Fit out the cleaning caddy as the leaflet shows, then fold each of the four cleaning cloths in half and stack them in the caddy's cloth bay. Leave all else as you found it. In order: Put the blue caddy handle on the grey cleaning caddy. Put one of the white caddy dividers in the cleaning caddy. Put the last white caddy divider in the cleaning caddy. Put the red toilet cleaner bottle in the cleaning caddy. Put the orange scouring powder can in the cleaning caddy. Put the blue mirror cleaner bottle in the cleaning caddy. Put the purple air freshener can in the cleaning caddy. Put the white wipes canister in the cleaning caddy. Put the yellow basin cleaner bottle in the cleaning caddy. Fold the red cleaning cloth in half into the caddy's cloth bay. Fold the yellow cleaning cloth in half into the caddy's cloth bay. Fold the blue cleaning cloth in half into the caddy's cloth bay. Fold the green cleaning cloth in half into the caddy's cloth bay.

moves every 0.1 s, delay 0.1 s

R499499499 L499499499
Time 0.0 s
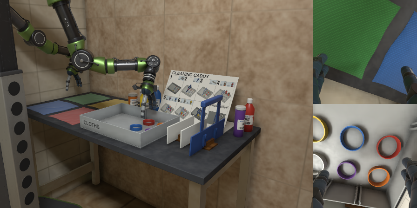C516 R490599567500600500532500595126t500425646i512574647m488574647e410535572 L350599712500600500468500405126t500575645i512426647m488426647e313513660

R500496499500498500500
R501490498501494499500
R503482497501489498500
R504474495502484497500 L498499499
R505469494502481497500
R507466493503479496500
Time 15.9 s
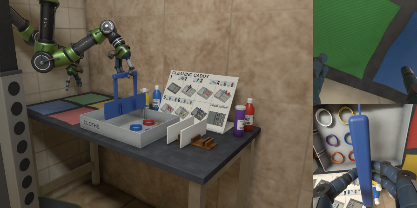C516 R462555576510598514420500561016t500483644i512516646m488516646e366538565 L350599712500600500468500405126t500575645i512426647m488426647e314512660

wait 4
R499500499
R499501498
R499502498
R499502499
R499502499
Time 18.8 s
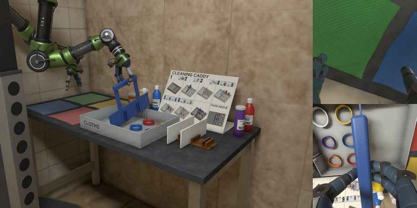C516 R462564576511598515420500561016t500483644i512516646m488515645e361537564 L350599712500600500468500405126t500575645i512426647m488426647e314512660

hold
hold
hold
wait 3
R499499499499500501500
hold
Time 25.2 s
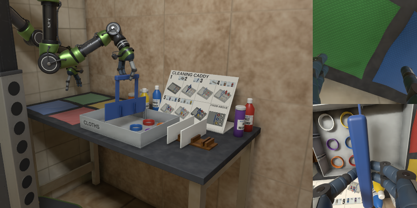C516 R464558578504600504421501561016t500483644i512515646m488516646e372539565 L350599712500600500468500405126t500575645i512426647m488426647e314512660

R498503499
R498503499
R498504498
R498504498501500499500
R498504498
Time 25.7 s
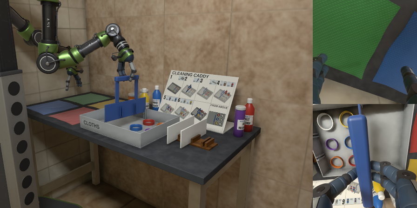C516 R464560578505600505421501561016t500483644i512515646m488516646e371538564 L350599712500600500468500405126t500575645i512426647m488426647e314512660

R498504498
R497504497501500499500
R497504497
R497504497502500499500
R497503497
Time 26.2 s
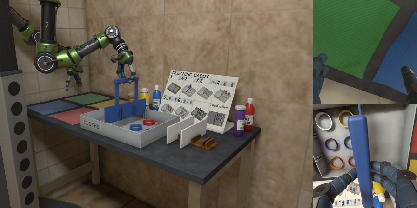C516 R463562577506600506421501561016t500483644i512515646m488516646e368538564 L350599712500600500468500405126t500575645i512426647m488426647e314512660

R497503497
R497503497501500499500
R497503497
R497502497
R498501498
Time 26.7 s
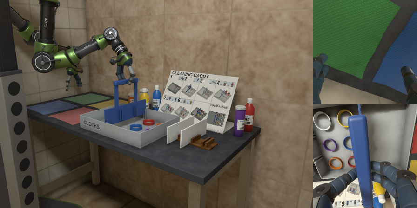C516 R463564577506599508421500561016t500483644i512515646m488516646e366538564 L350599712500600500468500405126t500575645i512426647m488426647e314512660

hold
hold
R499499499
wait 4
Rm500480491
hold
hold
R499499499
R498500499
R498502499
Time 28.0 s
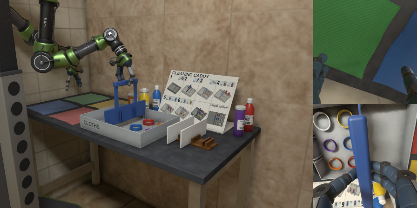C516 R462565576507599508421500561016t500483644i512515646m488516646e365537564 L350599712500600500468500405126t500575645i512426647m488426647e314512660

R498504498
R498505498500500499500
R498505498
R498505499
R498505499
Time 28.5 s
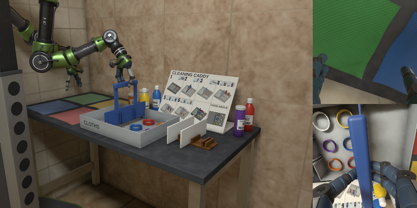C516 R462567576507599508421501561016t500483645i512515646m488516646e363537563 L350599712500600500468500405126t500575645i512426647m488426647e314512660

R498505498
R499505498
R499505498
R499506499
R499506499
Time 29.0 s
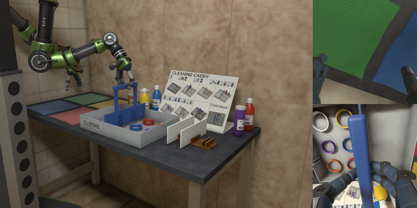C516 R462570576507599508421501561016t500482645i512515646m488515646e363537563 L350599712500600500468500405126t500575645i512426647m488426647e314512660

R499505499
R499505499
R499505499
R499505499
R498505499
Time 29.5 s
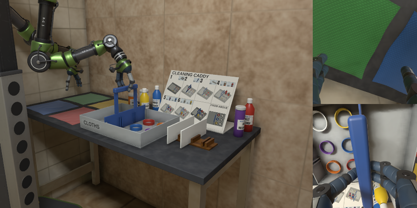C516 R462573576507599508421501561016t500482645i512515646m488516646e362537563 L350599712500600500468500405126t500575645i512426647m488426647e314512660

R498505499
R498506499
R499507499
R499507499
R500499499500500500500
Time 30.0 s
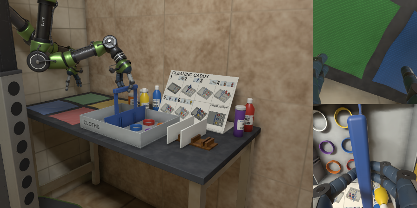C516 R462573576508599508421501561016t500482644i512515645m488515646e361536563 L350599712500600500468500405126t500575645i512426647m488426647e314512660

R499499499
hold
hold
hold
hold
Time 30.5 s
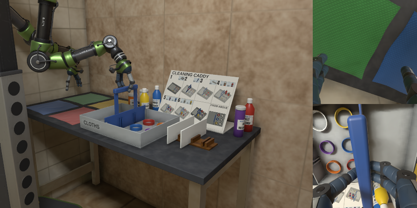C516 R462573576508599508421501561016t500482645i512515645m488515646e361537563 L350599712500600500468500405126t500575645i512426647m488426647e314512660

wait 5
R499501499
R499504499
R499506499
R499508499
hold
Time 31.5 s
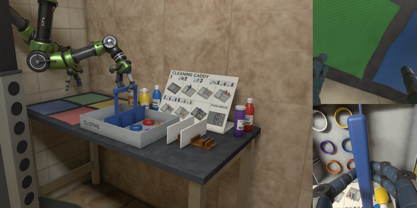C516 R462573576509599508421502561016t500482645i512515645m488515646e361536563 L350599712500600500468500405126t500575645i512426647m488426647e314512660

R499509499
hold
R499509499t500525487i500481492m500481492
hold
hold
R499509499
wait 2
R500503499
R499505499
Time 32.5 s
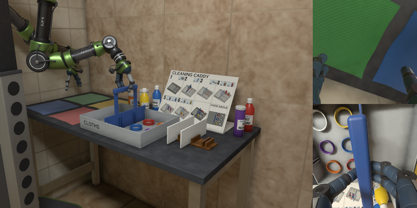C516 R462574576509599508421502561015t500483644i512515645m488515645e361536563 L350599712500600500468500405126t500575645i512426647m488426647e314512660

R499505499
R499503499
R499502499
R499501499
R499500499
R499499499
hold
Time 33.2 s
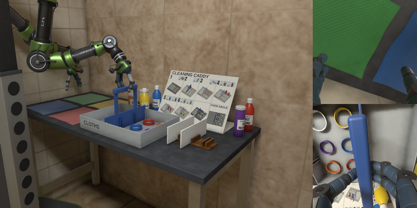C516 R462573576508599508421501561016t500483644i512515645m488516645e361537563 L350599712500600500468500405126t500575645i512426647m488426647e314512660

R499498499
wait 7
R500498499
R499497499
R499497499
R499496499
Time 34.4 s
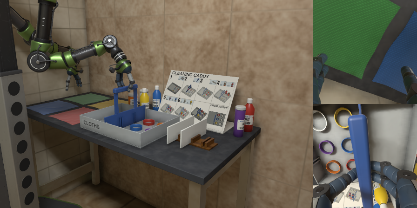C516 R462573576508599508421501561016t500483644i512516645m488516646e361537563 L350599712500600500468500405126t500575645i512426647m488426647e314512660

hold
hold
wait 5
R499501499
R499506499
R499509499
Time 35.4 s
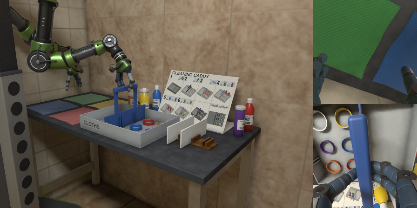C516 R462573576508599508421501561016t500483644i512516645m488516646e361537563 L350599712500600500468500405126t500575645i512426647m488426647e314512660

R499510499
R498511499
R498512499
R499513499
R499514499
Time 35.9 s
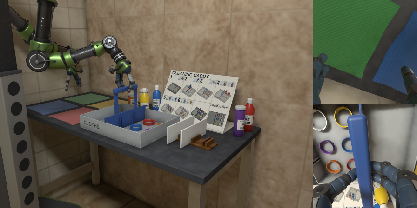C516 R462574576509599509421502561015t500483643i512515645m488515645e361536563 L350599712500600500468500405126t500575645i512426647m488426647e314512660

R499515498
hold
hold
R499515499
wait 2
R500504499500500501500
R499507499500500502500
R499505499
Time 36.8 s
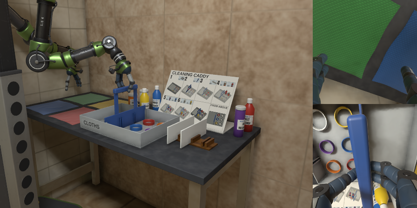C516 R462574576509599509421502561016t500483643i512515645m488515645e361536563 L350599712500600500468500405126t500575645i512426647m488426647e314512660

R499503498
R498502499
hold
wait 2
R500499499
hold
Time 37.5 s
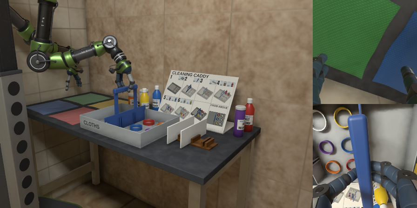C516 R462574576508599509421501561016t500483643i512515645m488516645e361537563 L350599712500600500468500405126t500575645i512426647m488426647e314512660

hold
hold
hold
R499499499
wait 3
Rt500519493i500485495m500485495
Rt500507498i500495499m500495499
Rt500499500i500501500m500501500
Rt500498500i500502500m500502500
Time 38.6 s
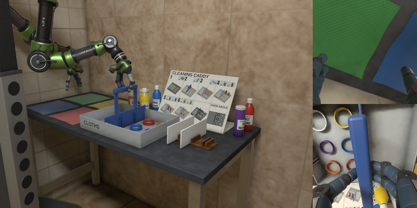C516 R462573576508599509421501561017t500482644i512516646m488516646e362537563 L350599712500600500468500405126t500575645i512426647m488426647e314512660

Rt500497499i500503499m500503499
Rt500497500i500504500m500504500
Rt500486501i500514501m500514501
Rt500488501
Rt500490501i500511501m500511501
hold
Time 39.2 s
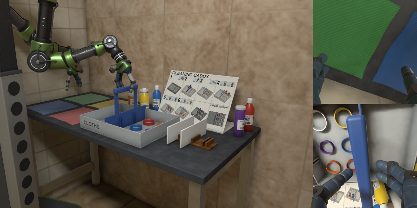C516 R462573576508599508421501561045t500468645i512530647m488530647e362537563 L350599712500600500468500405126t500575645i512426647m488426647e314512660

hold
hold
Ri500501500
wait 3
R499497499 L498500499503501499500t500491500i500509500m500509500
R499494499500501501500 L497501499507503498500t500488500i500512500m500512500
R499486499 L495501498513505496500t500489500i500511500m500511500
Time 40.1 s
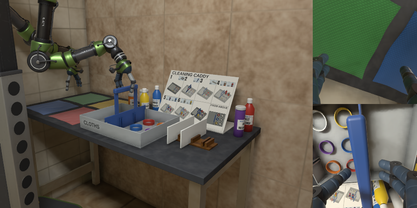C516 R462573576508599508421501561049t500467645i512533647m488532647e361537563 L350599713500600501467501406123t500571646i512431647m488431647e313513660

R499479499 L492500497517507495500t500489499i500511499m500511499
R501474499499500501500 L491499496519508495500t500498500i500502500m500502500
R502474499499501502500 L490498496520509495500t500488501i500509501m500509501
R506478497 L490498496518511497500t500496500i500504500m500504500
R510483495 L489497496515513499500t500488501i500509501m500509501
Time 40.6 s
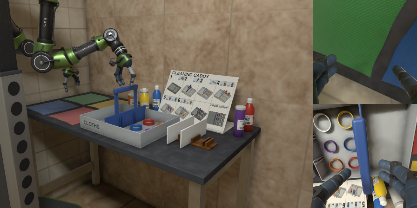C516 R463564576506600507422500562049t500467645i512533647m488532647e367538564 L347599712509596527457528414092t500555646i512445647m488445647e303529640

R515488492499500501500 L488496496511516503500t500501499i500501499m500501499
R518492490499500501500 L487495496508519505500
R521496488 L487495495507520507500t500504499
R523498487499500501500 L487495494507520508500
R524499486 L486494494507520508500
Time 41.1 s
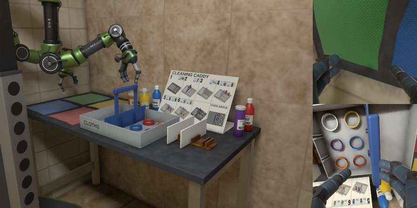C516 R471560572504600506422499562049t500467645i512533647m488532647e376539567 L342597711511592537435535432091t500555645i512446646m488446646e298533631

R524499485498500501500 L486494494507520508500
R524499485 L486494495506520507500
R524499486 L486495495506520507500
R524499486499500500500 L486494495506521507500
R524499486499500501500 L486495494507521508500
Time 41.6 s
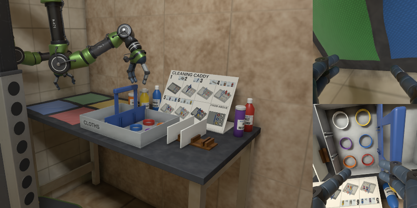C516 R481561566503600505422499562049t500467645i512533647m488532647e387539568 L337595709513590541415532458092t500555645i512446646m488446646e294536624

R524500486 L486493494506520508500
R523502486499500501500 L486492494505520508500
R522504486 L484489493502520508500
R522506487499500500500 L484487493500520509500
R522507487 L483485492498520509500
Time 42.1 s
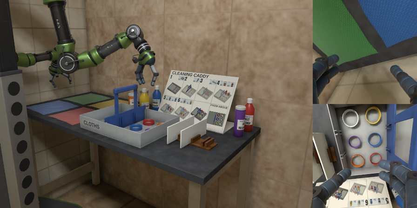C516 R490562561501600503422499562049t500467645i512533647m488532647e395539568 L332592707515589542404524484092t500555645i512446646m488446646e289538617

R521509487 L483484492498520510500
R521510487499500500500 L483484492497520510500
R521511486 L483484492497520510500
R521511487 L483484491497520509500
R521511487 L483484491498520509500
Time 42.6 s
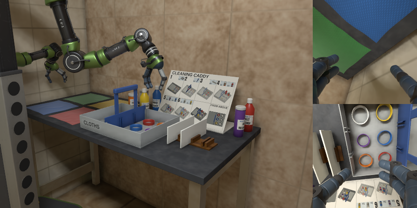C516 R500566556501600502422499562049t500467645i512533647m488532647e403537568 L325585703514593534401510512092t500555645i512446646m488446646e286539613

R521511487 L483484491497520509500
R520511486 L483484492497520510500
R521511487499500500500 L483483492497520509500
R521511487 L482483491497520509500
R521511487 L480481491496521508500
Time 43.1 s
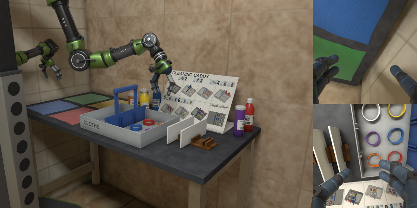C516 R509571551500600502422499562049t500467645i512533647m488532647e410535566 L319579700510596526408499540092t500555645i512446646m488446646e282539608

R521511486 L477479491495521507500
R520512487 L475477491494521506500
R521511487 L474476490493520506500
R520511487499501500500 L473476490493520506500
R521511486 L473476490493521506500
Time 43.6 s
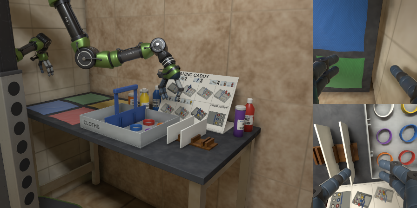C516 R519577545500600501422499563049t500467645i512533647m488532647e420532564 L309569695507599514427495568092t500555645i512446646m488446646e279539603

R521511487 L474476491493521505500
R520511487 L474476490493520505500
R518509488 L476479491493518505500
R516508490 L479482492494516504500
R512506492 L484486494496513503500
